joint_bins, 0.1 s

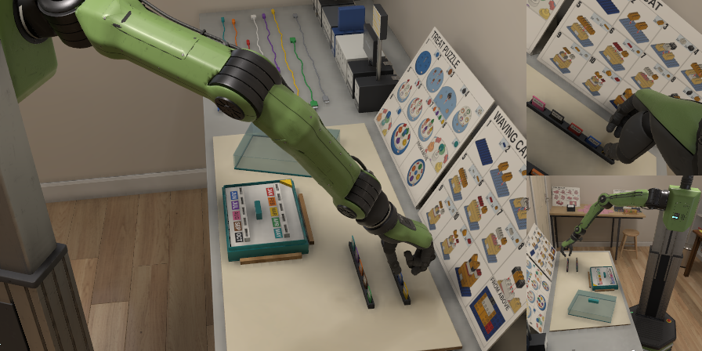R joints -61 73 58 -3 129, 123 -749 892, 0 0 -100, 44 -90 0, 16, tips 15 31 124, 24 62 125, 7 63 126, -10 40 66. Torso joints 839. Base. Camera -910 -850 1789, 78 29 -55, 31 -95 -5

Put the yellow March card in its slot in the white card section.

128 128 129 128 129 44 128 128 128 128 128 128 128 128 128 128 128 128 128 128 128 127
